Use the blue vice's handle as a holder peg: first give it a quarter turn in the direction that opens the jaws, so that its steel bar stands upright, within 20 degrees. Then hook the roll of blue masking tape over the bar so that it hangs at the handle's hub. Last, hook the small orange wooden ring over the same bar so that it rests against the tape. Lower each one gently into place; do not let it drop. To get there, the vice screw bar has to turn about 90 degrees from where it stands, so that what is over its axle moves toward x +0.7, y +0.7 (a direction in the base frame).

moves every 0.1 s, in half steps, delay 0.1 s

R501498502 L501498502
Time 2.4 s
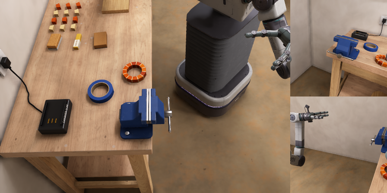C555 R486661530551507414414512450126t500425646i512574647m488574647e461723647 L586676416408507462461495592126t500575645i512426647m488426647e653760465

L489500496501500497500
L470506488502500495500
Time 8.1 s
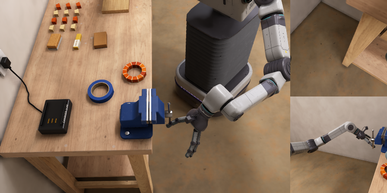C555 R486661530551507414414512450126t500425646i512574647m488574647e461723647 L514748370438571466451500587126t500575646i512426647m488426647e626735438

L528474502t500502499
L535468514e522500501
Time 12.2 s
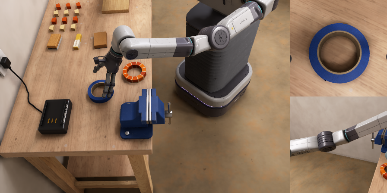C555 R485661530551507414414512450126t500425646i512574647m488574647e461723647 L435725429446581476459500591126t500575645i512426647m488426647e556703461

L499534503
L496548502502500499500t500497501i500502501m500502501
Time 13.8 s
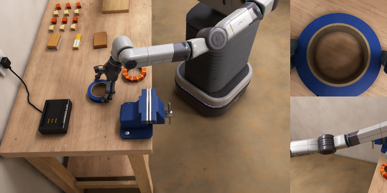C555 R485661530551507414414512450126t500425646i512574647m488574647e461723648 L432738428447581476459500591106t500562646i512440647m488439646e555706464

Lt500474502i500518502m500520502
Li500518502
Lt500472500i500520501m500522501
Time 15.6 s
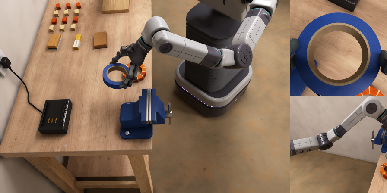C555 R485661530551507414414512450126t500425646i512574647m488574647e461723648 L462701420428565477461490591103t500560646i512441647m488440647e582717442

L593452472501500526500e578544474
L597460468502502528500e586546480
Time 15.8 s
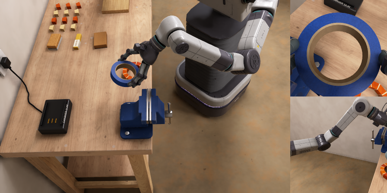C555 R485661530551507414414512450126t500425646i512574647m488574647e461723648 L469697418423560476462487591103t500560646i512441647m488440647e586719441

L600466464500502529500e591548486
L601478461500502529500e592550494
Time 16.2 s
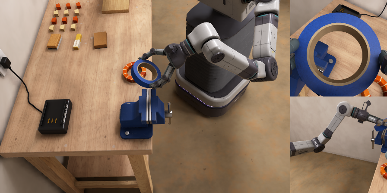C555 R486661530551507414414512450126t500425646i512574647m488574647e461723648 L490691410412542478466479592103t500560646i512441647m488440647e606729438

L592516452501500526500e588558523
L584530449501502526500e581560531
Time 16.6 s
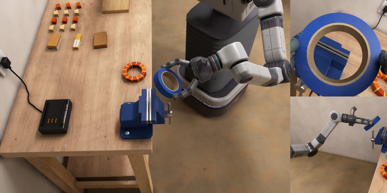C555 R486661530551507414414512450126t500425646i512574647m488574647e461723647 L512698399405523479473472592103t500560646i512441647m488440647e631745445

L541566452500500520500e523558549
L521558464500500513500e503546539
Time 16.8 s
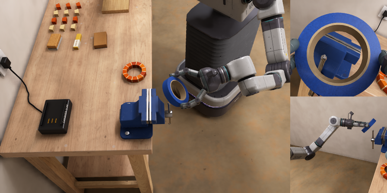C555 R486661530551507414414512450126t500425646i512574647m488574647e461723647 L516705393403516479475469592103t500560646i512441647m488440647e634752450

L506544475500500509500
L499518489
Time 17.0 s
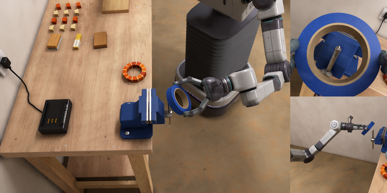C555 R486661530551507414414512450126t500425646i512574647m488574647e461723647 L517710390403512479476469592103t500560646i512441647m488440647e633755453

L499504498501498502500
hold
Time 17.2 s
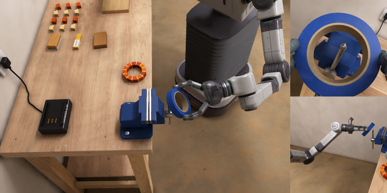C555 R486661530551507414414512450126t500425646i512574647m488574647e461723647 L517711389403512479476468592103t500560646i512441647m488440647e633756453

L502498504
L499500503
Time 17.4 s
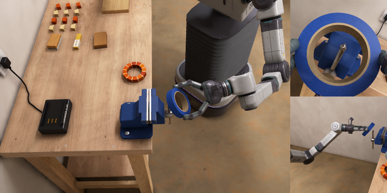C555 R486661530551507414414512450126t500425646i512574647m488574647e461723647 L517711390403512478476468592103t500560646i512441647m488440647e633756454

L488506503499500503500
L476516505500502504500
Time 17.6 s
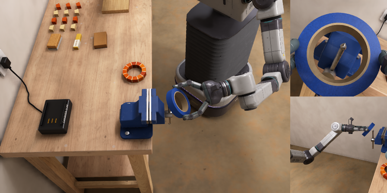C555 R486661530551507414414512450126t500425646i512574647m488574647e461723647 L516712390403511478476468592103t500560646i512441647m488440647e632757454

L469524506501502506500
L471526505501500506500
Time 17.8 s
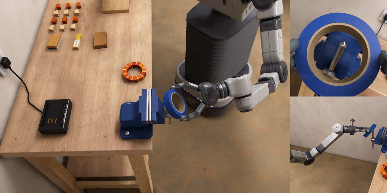C555 R486661530551507414414512450126t500425646i512574647m488574647e461723647 L513714390403510479477468592103t500560646i512441647m488440647e631757455

L482528504500500504500
L493526503500500504500
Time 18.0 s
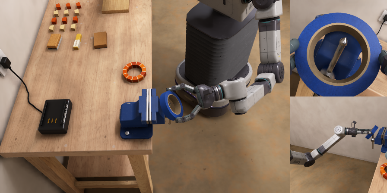C555 R485661530551507414414512450126t500425646i512574647m488574647e461723647 L510717390402508479478467592103t500560646i512441647m488440647e629759456

L499524503500500504500
L502520499499500507500
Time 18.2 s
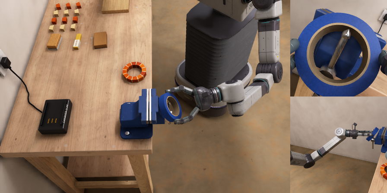C555 R486661530551507414414512450126t500425646i512574647m488574647e461723647 L509721390402506479479467592103t500560646i512441647m488440647e627762459

L502516499500500509500
L501516502500500509500
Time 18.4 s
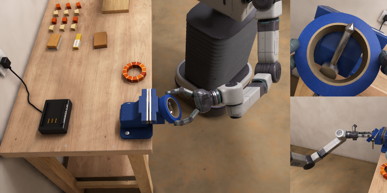C555 R486661530551507414414512450126t500425646i512574647m488574647e461723647 L509723390402502480480466592103t500560646i512441647m488440647e626764461

L501512502500500509500t500474500m500523501
L501510502501500511500
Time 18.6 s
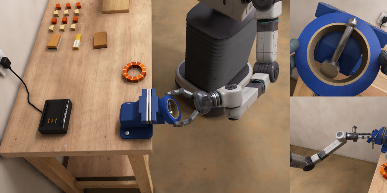C555 R486661530551507414414512450126t500425646i512574647m488574647e461723647 L509725390402500480481466592103t500560646i512441647m488440647e626765463

L498508501501500513500
L496508502500500513500
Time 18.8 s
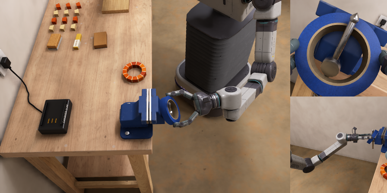C555 R486661530551507414414512450126t500425646i512574647m488574647e461723647 L509726390402495480483464592103t500561646i512441647m488440647e623768466

L498504501
hold
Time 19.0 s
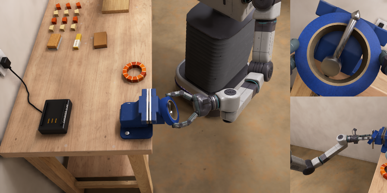C555 R486661530551507414414512450126t500425646i512574647m488574647e461723647 L508727390402492480484464592103t500561646i512442647m488441647e622769468

L503496501
hold
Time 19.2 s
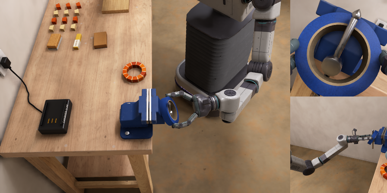C555 R486661530551507414414512450126t500425646i512574647m488574647e461723647 L509727390402491480484464592103t500561646i512442647m488441647e621769469

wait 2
L501496502
L499496503
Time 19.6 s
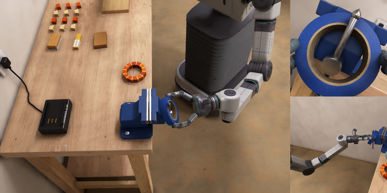C555 R486661530551507414414512450126t500425646i512574647m488574647e461723647 L509727390402491480484464592103t500561646i512442647m488441647e621769469

hold
hold
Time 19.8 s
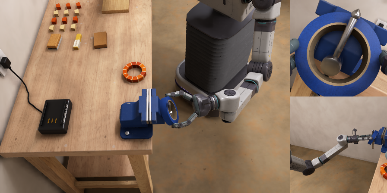C555 R486661530551507414414512450126t500425646i512574647m488574647e461723647 L508727390402491480484464592103t500561646i512442647m488441647e621769469

hold
Lt500487501i500510501m500511501
Lt500499500i500500501m500500501
Lt500501500i500499500m500499500
Lt500501500i500499500m500499500
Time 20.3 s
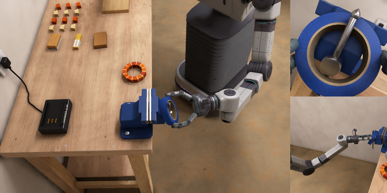C555 R486661530551507414414512450126t500425646i512574647m488574647e461723647 L508727391402491480484464592106t500562646i512440647m488439647e621769469

Lt500502500i500499500m500499500
Lt500502500i500498500m500498500
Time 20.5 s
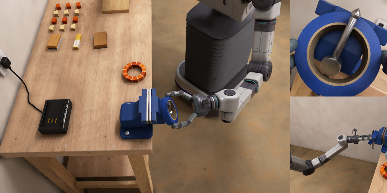C555 R486661530551507414414512450126t500425646i512574647m488574647e461723647 L508727391402491480484464592107t500563646i512439647m488438647e621769469

Lt500505501i500491500m500491500
Lt500507500i500493500
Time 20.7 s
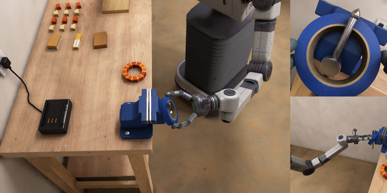C555 R486661530551507414414512450126t500425646i512574647m488574647e461723647 L508727391402491480484464592111t500565646i512438647m488436647e621769469

Lm500496500
Li500499500
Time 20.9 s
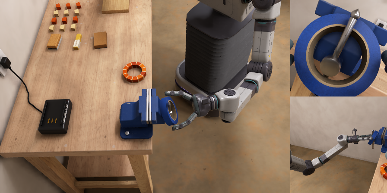C555 R486661530551507414414512450126t500425646i512574647m488574647e461723647 L508727391402491480484464592123t500570646i512431647m488429647e621769468

hold
hold
Lt500499500
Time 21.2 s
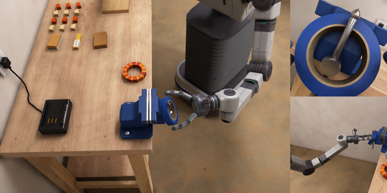C555 R486661530551507414414512450126t500425646i512574647m488574647e461723647 L508727391402492480484464592123t500570646i512431647m488430647e621769468

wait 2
L521496508t500505500i500495500m500496500
L543492515
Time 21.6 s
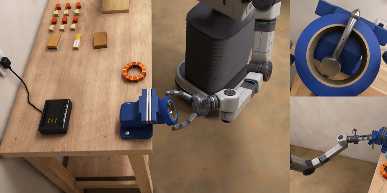C555 R485661530551507414414512450126t500425646i512574647m488574647e461723647 L510727391402492480484464592126t500572646i512429647m488429647e622770469

L555486532500498496500
L552480551501498488500e570498507
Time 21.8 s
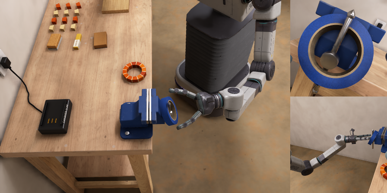C555 R485661530551507414414512450126t500425646i512574647m488574647e461723647 L514727393403492479483464592126t500575646i512426647m488426646e625770470

L537476573501496479500e580482491
L511472590502496471500e576462469
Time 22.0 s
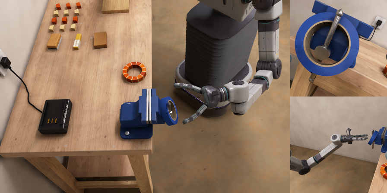C555 R486661530551507414414512450126t500425646i512574647m488574647e461723647 L519725399403498478480464591126t500575646i512426647m488426647e633770471

L487474595502496466500e546454452
L472478586504496465500e504458447
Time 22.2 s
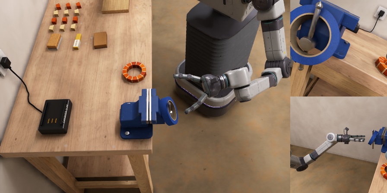C555 R486661530551507414414512450126t500425646i512574647m488574647e461723647 L519722409403509476474467591126t500575646i512426647m488426647e642766468

L464482574504496465500e469462444
L460482570503494463500e444462442
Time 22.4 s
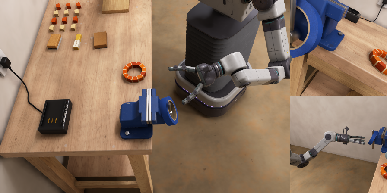C555 R486661530551507414414512450126t500425646i512574647m488574647e461723647 L515721418406522474468470590126t500575646i512426647m488426647e643762463

L454486568503494463500e423462443
L453488564504494465500e407462448
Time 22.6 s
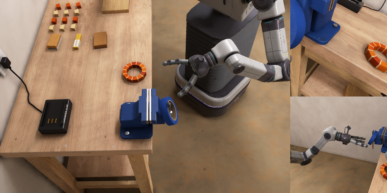C555 R485661530551507414414512450126t500425646i512574647m488574647e461723647 L510720425410535472462474589126t500575646i512426647m488426647e638758457

L448490564504494465500e391460456
L445490561503494463500e380456466
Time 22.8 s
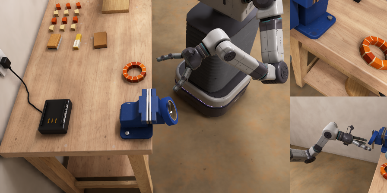C555 R486661530551507414414512450126t500425646i512574647m488574647e461723647 L505719432416546470457478587126t500575646i512426647m488426647e629754451

L441492558501496464500e374450477
L437494558501496464500e377444487
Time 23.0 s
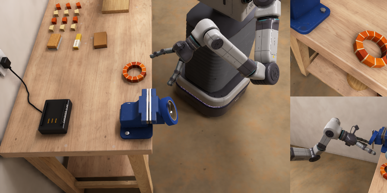C555 R486661530551507414414512450126t500425646i512574647m488574647e461723647 L499719438424557469452483586126t500575646i512426647m488426647e616749447

L431500556504494465500e387424485
L426502555502494466500e399402483
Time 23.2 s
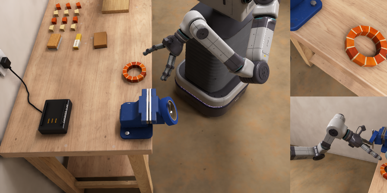C555 R485661530551507414414512450126t500425646i512574647m488574647e461723647 L491719445433567468449489585126t500575646i512426647m488426647e603744446

L422510550503494468500e405396491
L423516543502496472500e416406504
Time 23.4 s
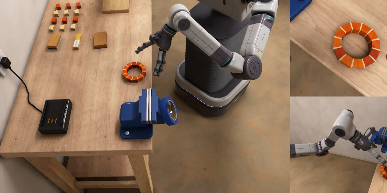C555 R485661530551507414414512450126t500425646i512574647m488574647e461723647 L483720450443575467446496584126t500575646i512426647m488426647e592733444

L443522525501498484500e448438507
L465520510e479466503
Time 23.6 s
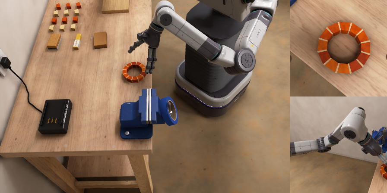C555 R485662530551507414414512450126t500425646i512574647m488574647e461723647 L473724455452581466444501583126t500575646i512426647m488426647e580719444

L487512501e496488500
hold
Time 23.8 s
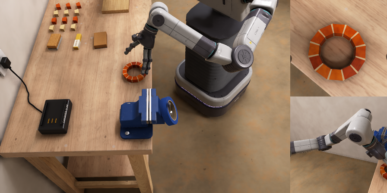C555 R485661530551507414414512450126t500425646i512574647m488574647e461723647 L471725455452581466444501583126t500575646i512426647m488426647e580718444

hold
hold
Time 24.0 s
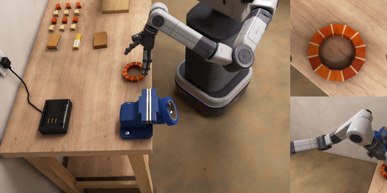C555 R486661530551507414414512450126t500425646i512574647m488574647e461723647 L471726455452581467444500583126t500575646i512426647m488426647e580717444

L501514497t500497500i500503500m500503500
L499534494t500495500i500505500m500505500
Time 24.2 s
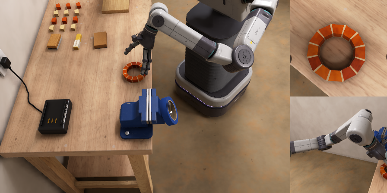C555 R485661530551507414414512450126t500425646i512574647m488574647e461723647 L471727455451581467444500583126t500574646i512427647m488427647e580718444

L498546490m500505500
L496546491501502502500t500496500i500503500m500504500
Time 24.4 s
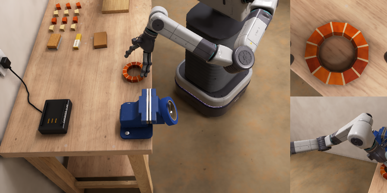C555 R485661530551507414414512450126t500425646i512574647m488574647e461723647 L471731454451581467444500583124t500571646i512430647m488430647e581719444

L496536495i500501500m500502500
L497520499t500490503i500507502m500507502
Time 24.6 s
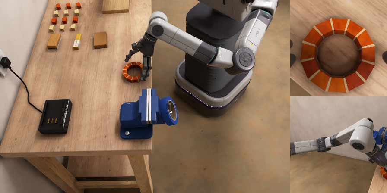C555 R485661530551507414414512450126t500425646i512574647m488574647e461723647 L470736453451581468445500583120t500569646i512431647m488433647e582722444

L500508500500500500500t500499500i500500499m500501500
Lt500493501i500506501m500506501
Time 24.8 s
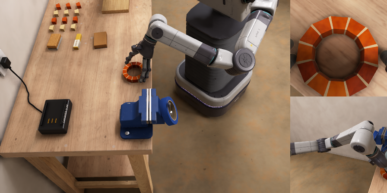C555 R485661530551507414414512450126t500425646i512574647m488574647e461723647 L469738453451581467445500583112t500564647i512435648m488436648e582723444

Lt500504498i500498499m500497499
hold
Li500498499
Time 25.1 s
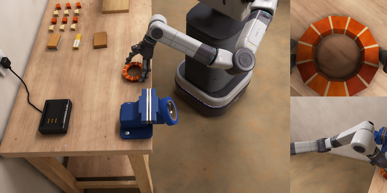C555 R485661530551507414414512450126t500425646i512574647m488574647e461723647 L469738453451581467445500583113t500565646i512435648m488436648e582723444

Li500499499
L504496500
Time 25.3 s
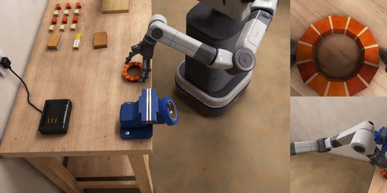C555 R485661530551507414414512450126t500425646i512574647m488574647e461723647 L469738453451581468445500583117t500568645i512434647m488434647e582723444

hold
hold
